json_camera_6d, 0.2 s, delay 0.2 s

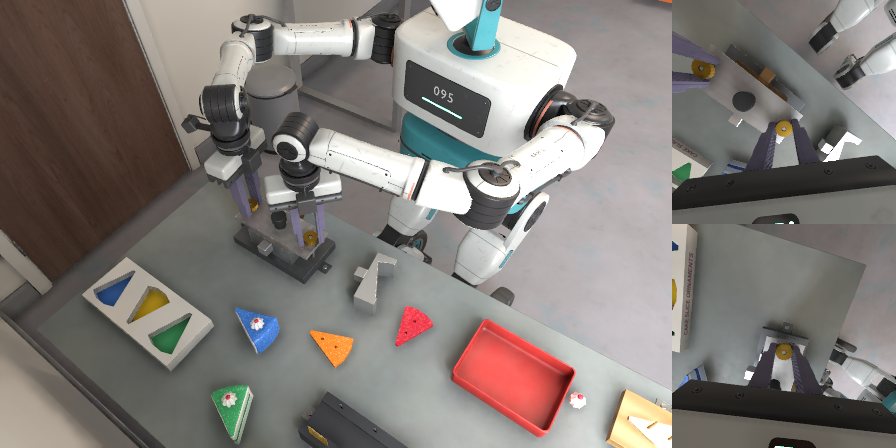R -181 -42 1000, 4 63 78, 48 -70 53, 29. L -51 26 938, 4 62 78, 98 -18 9, 29. Camera 832, -5 -63 -78
{"right": {"position": [-0.181, -0.042, 1.000], "rotation": [-0.875, -0.352, 0.333, 0.482, -0.697, 0.531], "gripper": 0.029}, "left": {"position": [-0.051, 0.026, 0.938], "rotation": [-0.194, -0.762, 0.618, 0.980, -0.179, 0.087], "gripper": 0.029}}

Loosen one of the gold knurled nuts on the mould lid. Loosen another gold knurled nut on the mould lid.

{"right": {"position": [-0.182, -0.042, 1.000], "rotation": [-0.897, 0.368, -0.244, -0.439, -0.688, 0.577], "gripper": 0.000}, "left": {"position": [-0.050, 0.025, 0.938], "rotation": [-0.916, -0.290, 0.279, 0.400, -0.725, 0.561], "gripper": 0.000}}
